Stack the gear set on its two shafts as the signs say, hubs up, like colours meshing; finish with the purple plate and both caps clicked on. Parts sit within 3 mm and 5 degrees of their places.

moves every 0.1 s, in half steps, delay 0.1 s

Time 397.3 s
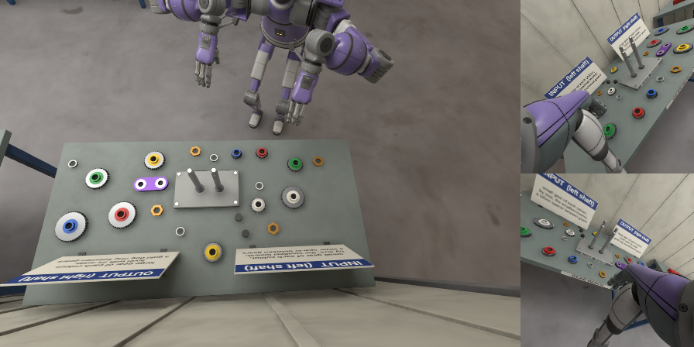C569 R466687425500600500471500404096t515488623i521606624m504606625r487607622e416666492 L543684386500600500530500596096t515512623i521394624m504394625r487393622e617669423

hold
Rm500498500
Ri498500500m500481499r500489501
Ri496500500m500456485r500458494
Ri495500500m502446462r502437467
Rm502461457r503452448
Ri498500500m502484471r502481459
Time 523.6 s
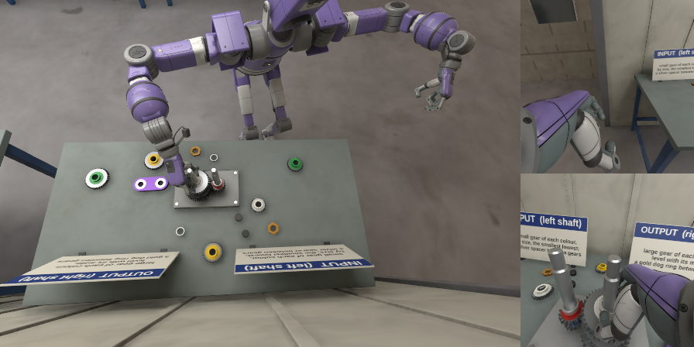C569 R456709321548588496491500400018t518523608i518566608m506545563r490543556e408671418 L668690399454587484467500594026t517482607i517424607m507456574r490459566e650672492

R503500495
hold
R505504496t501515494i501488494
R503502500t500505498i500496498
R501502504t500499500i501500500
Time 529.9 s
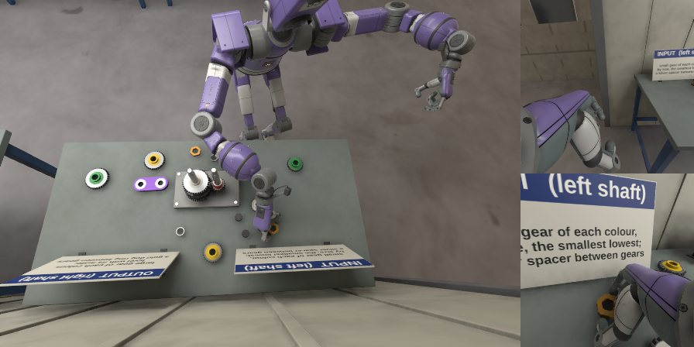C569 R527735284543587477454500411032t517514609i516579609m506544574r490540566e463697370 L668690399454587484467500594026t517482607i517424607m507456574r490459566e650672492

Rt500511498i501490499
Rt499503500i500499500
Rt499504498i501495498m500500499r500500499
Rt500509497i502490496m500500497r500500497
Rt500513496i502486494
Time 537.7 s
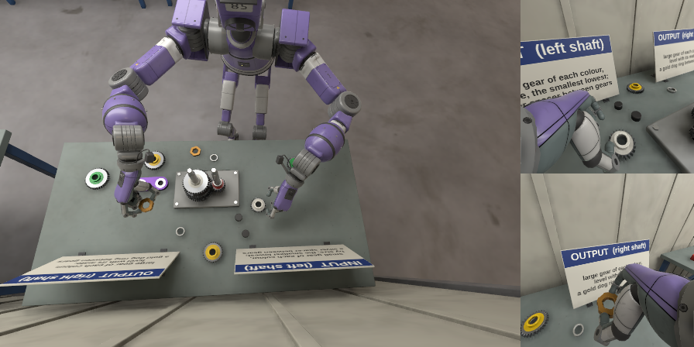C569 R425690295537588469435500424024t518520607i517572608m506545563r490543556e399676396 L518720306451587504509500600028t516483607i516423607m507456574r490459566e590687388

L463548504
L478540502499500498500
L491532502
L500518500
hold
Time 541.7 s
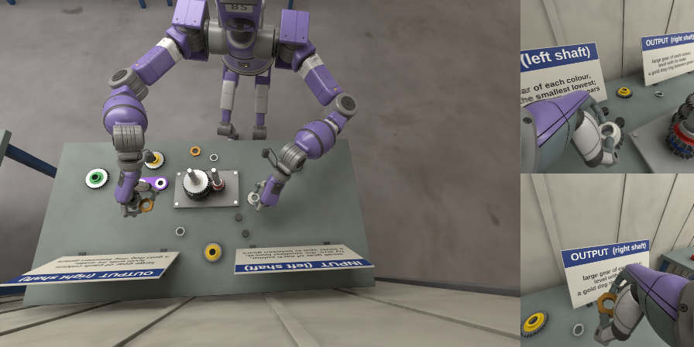C569 R425690295537588469435500424024t518520607i517572608m506545563r490543556e399676396 L506710310452588504509500600017t518476607i517433608m507455563r490457556e585683384

L453402522e474452480
L453404525e472450481
L453406525e472450484
L452408526e466450483
L447416527
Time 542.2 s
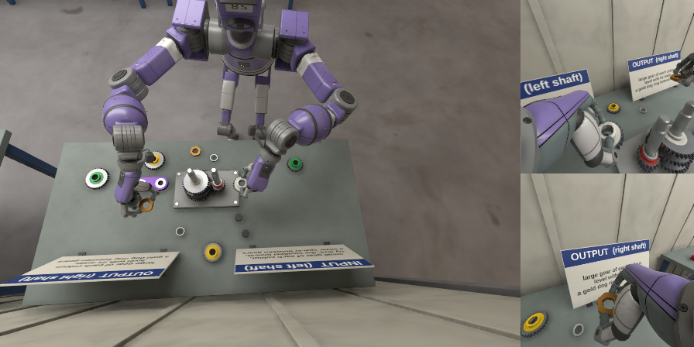C569 R425690295537588469435500424024t518520607i517572608m506545563r490543556e399676396 L494686316452588504509500600017t518476607i517433608m507455563r490457556e578671379

L444428527
L449454526
L455474523
L467490516
L480496511
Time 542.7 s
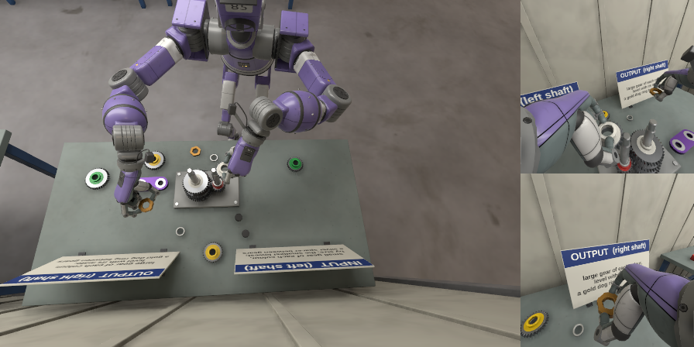C569 R425690295537588469435500424024t518520607i517572608m506545563r490543556e399676396 L482675322452588504509500600017t518476607i517433608m507455563r490457556e569664376

L491500505
hold
L498500501
hold
hold
L500498500
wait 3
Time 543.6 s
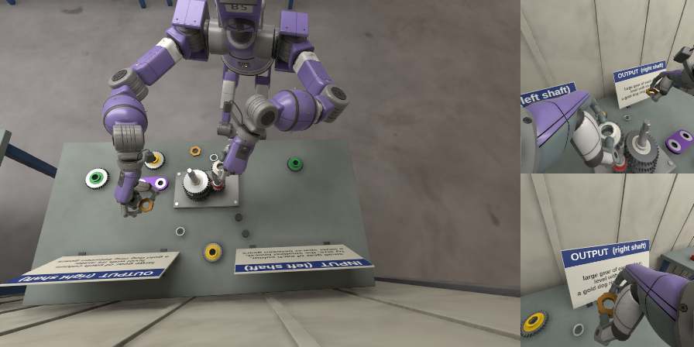C569 R425690295537588469435500424024t518520607i517572608m506545563r490543556e399676396 L480675323452588504509500600017t518476607i517433608m507455563r490457556e568664376

hold
hold
hold
L500496500
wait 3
L488502502500496500500
L474504503500490500500
L466504502500488500500
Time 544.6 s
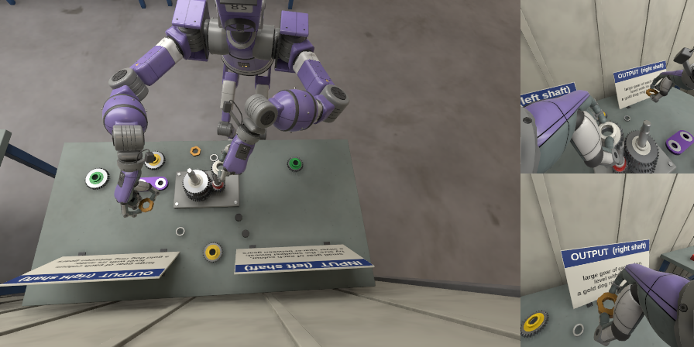C569 R425690295537588469435500424024t518520607i517572608m506545563r490543556e399676396 L479675323452588504507500600017t518476607i517433608m507455563r490457556e566664375

L468506502500488500500e475490494
L481514502500492500500e488496497
L494524502e499506498
L500538500
L502548499
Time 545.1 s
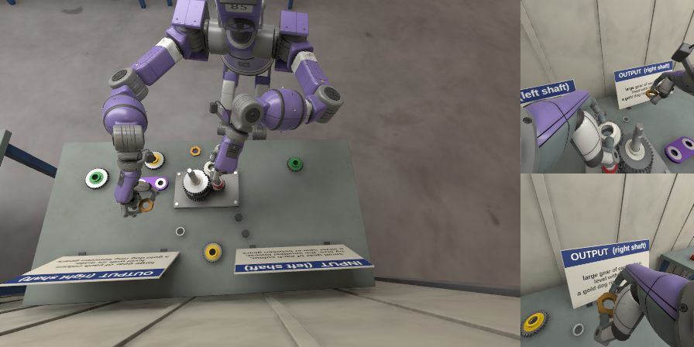C569 R425690295537588469435500424024t518520607i517572608m506545563r490543556e399676396 L473680323452588500500500600017t518476607i517433608m507455563r490457556e563665374

L503558500
L503558500
L503538500
L500514500
hold
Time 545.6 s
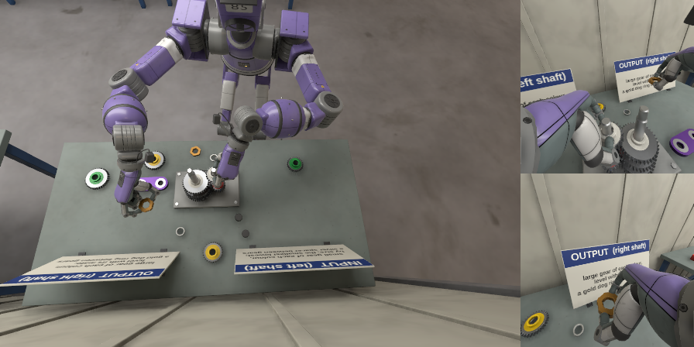C569 R425690295537588469435500424024t518520607i517572608m506545563r490543556e399676396 L474691323452588500500500600017t518476607i517433608m507455563r490457556e565671374

hold
L500520500
L500540500
L500558500e507526502
L500558500e507524502
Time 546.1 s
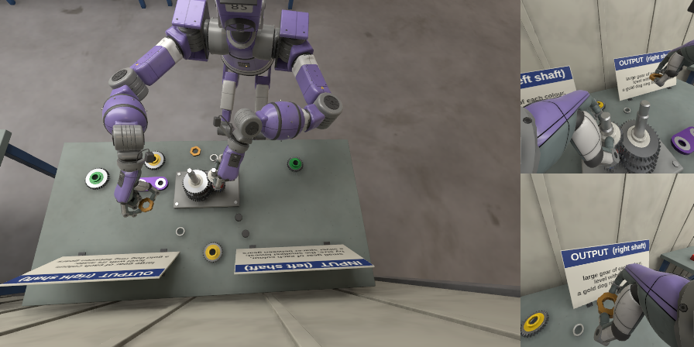C569 R425690295537588469435500424024t518520607i517572608m506545563r490543556e399676396 L474696323452588500500500600017t517476607i517433608m507455563r490457556e566673374

L500560500e504526502
L500550500e504526502
L500532500e501518502
Le504506502
Lt499487494
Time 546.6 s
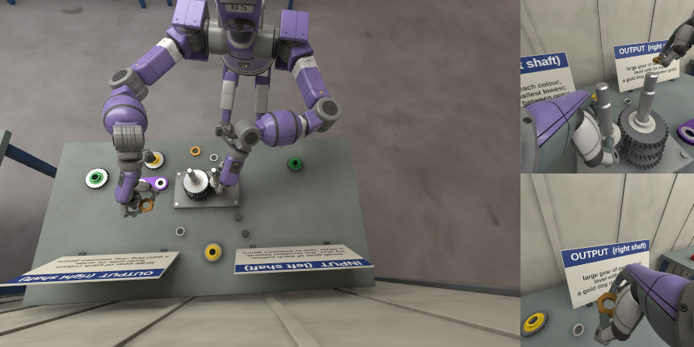C569 R425690295537588469435500424024t518520607i517572608m506545563r490543556e399676396 L474708323452588500501500600017t518476607i517433608m507455563r490457556e567679375

hold
Lt499490496i502511495
Lt500497499i501504499
Lt501501500i500499500
L500502500t500502500
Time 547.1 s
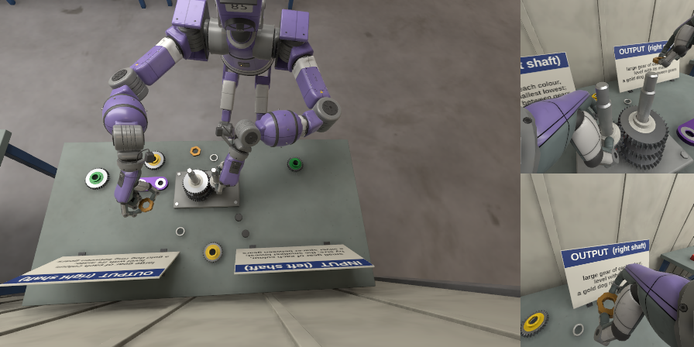C569 R425690295537588469435500424024t518520607i517572608m506545563r490543556e399676396 L474708323452588500501501600017t517476607i517433608m507455563r490457556e567679375

L504498499t500503500i500498500
L520484499t499503500i499498500
L543470499t499505500i499494500m500501502r500501502
L561468500t499505500i499492500m500501505r500501505
L564480500i499494499m500502507r500501505
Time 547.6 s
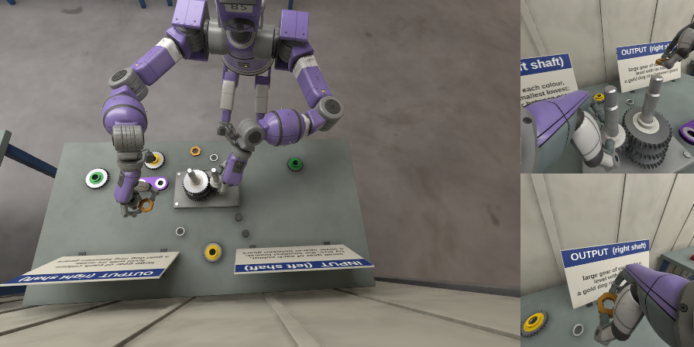C569 R425690295537588469435500424024t518520607i517572608m506545563r490543556e399676396 L479704323452588500500500600025t517481607i516427608m507456564r490458557e573677377

L544492501i500498499m500501507r500501506
Lt499500499m500500506r500501505
L500500500r500501504
hold
R504498505
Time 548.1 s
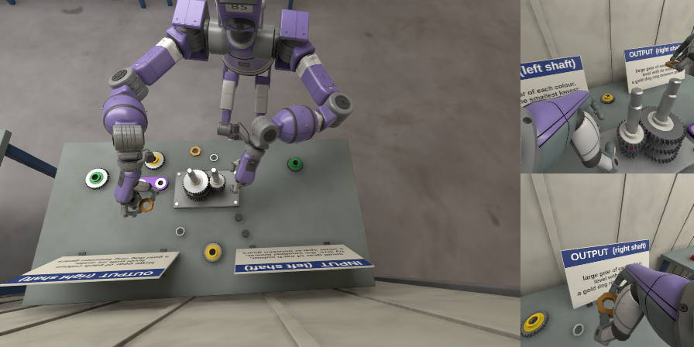C569 R425690295537588469435500424024t518520607i517572608m506545563r490543556e399676396 L487703323452588500501500600028t516483607i516423607m507457573r490459565e577677379

R523484525500494500500 Lm500500501
R543472550500488500500
R555462566500486500500
R563460573500484500500
R567464574502482499500
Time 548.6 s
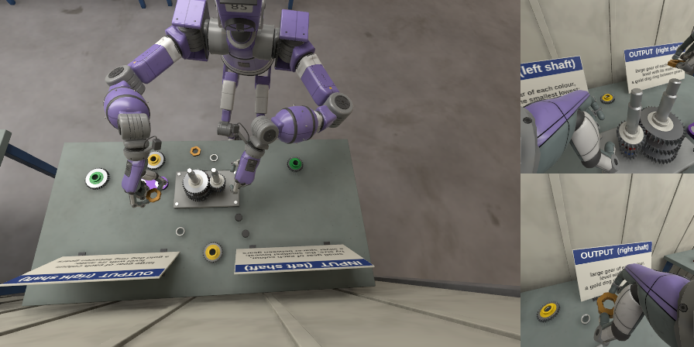C569 R432685304538588471440499420024t518520607i517572608m506545563r490543556e395675399 L486703323452588500501500600028t516483607i516423607m507457574r490460566e577677379

R566470576502482499500
R558482566502484499500
R548492557502488499500t502514496
R532500536502492499500
R518502519
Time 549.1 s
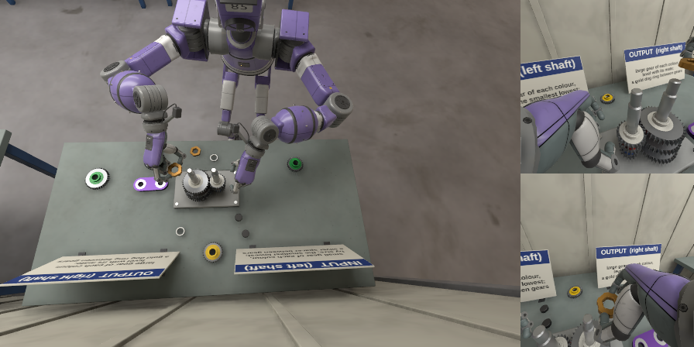C569 R447679321542587476452499413024t518520607i517572608m506545563r490543556e392674402 L487703323452588500501500600028t516483607i516423607m507457574r490460566e577677379

R509502508
R504500505
R502500503500498500500
hold
hold
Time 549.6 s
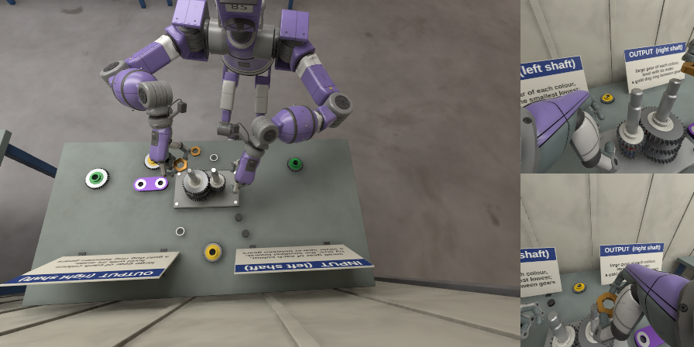C569 R450679324543587477453500412024t519520607i517572608m506545563r490543555e391674402 L487703323452588500500500600028t516483607i516423607m507457574r490460566e577677379

hold
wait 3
R512502496
R524504491
R530504486
R527506486
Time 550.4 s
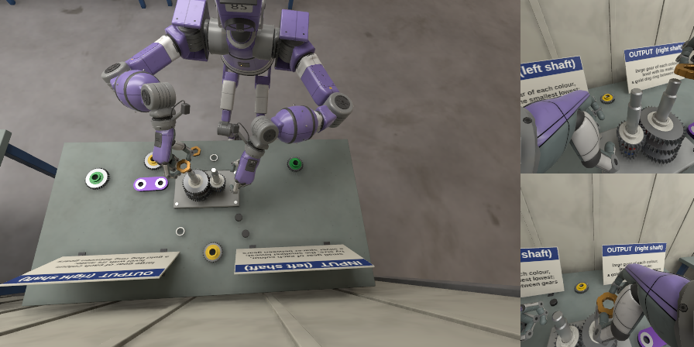C569 R454680323543587477454500411024t519520607i517572608m506545563r490543556e394674400 L487703323452588500500500600028t516483607i516423607m507457574r490460566e577677379

R517514492
R506524498
R501528502
R500528500
R500530500
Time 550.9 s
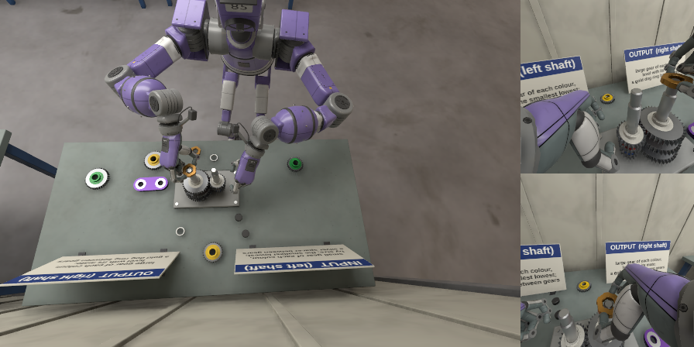C569 R456685322543587477454500411024t519520607i517572608m506545563r490543556e395676399 L486703323452588500501500600028t516483607i516423607m507457574r490460566e577677379

R500530500
R500530500
R500532500
R500546500
R500562500
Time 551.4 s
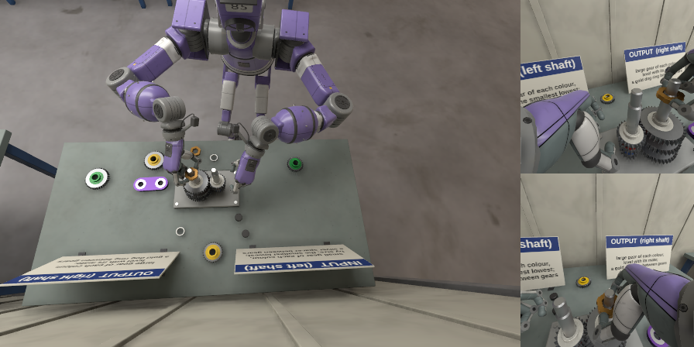C569 R456695322543587477454500411024t519520607i517572608m506545563r490543556e393682401 L487703323452588500500500600028t516483607i516423607m507457574r490460566e577677379

R500568500t500515496
R498564501
R498538501
hold
R500502500
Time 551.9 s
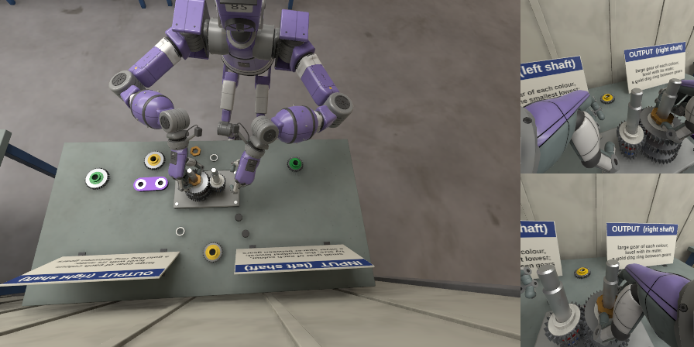C569 R456707322543587477454500411024t519520607i517572608m506545563r490543556e392687403 L487703323452588500500500600028t516483607i516423607m507457574r490460566e577677379

hold
Rt499511496i501490496
Rt500504499i501496499
R500500500t500499500i500501500
R500498500t500498500
R498496501t499498500i500502500
R482482509t498498500i500502500
R462468520t499495502i499506501m500500502r500499502
